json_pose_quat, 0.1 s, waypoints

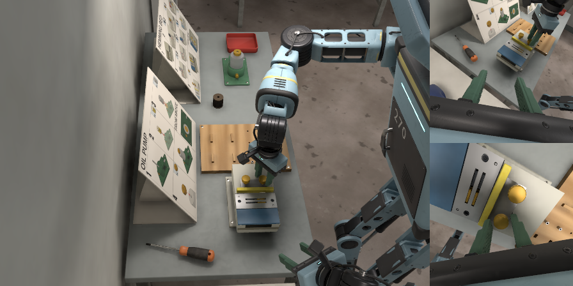R 450 -36 99, 0 1 -100, 63 -78 -1, 33. L 428 280 219, 37 -73 -58, -89 -46 0, 50. Base. Camera 667 791 1193, -5 -66 -75, -100 5 3
{"right": {"position": [0.450, -0.036, 0.099], "rotation": [0.005, -0.943, -0.333, -0.001], "gripper": 0.033}, "left": {"position": [0.428, 0.280, 0.219], "rotation": [0.240, 0.759, -0.461, 0.392], "gripper": 0.050}, "base": [0.000, 0.000, 0.000]}

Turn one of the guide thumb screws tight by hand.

{"right": {"gripper": 0.000}, "left": {"position": [0.429, 0.280, 0.219], "rotation": [0.239, 0.761, -0.459, 0.392]}}
